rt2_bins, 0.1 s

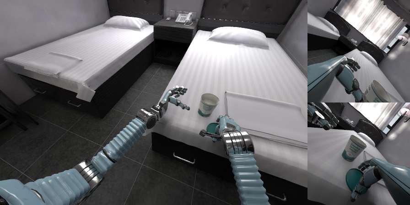R 680 -130 15, 0 5 -100, 99 -16 -1, 108, tips 16 45 128, 27 167 122, 7 175 126, -12 166 121, -30 158 100. L 757 58 110, 31 -93 -21, -95 -32 0, 108, tips 16 -23 126, 25 -155 128, 6 -155 128, -11 -156 123, -27 -154 104. Camera 265 31 543, 65 27 -71, 38 -92 0

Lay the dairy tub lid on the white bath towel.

0 128 128 128 128 128 128 6 128 128 128 128 127 129 128 128 128 128 127 129 128 128 128 128 128 128 128 128 128 0 128 128 128 128 128 128 128 128 128 128 128 128 128 128 128
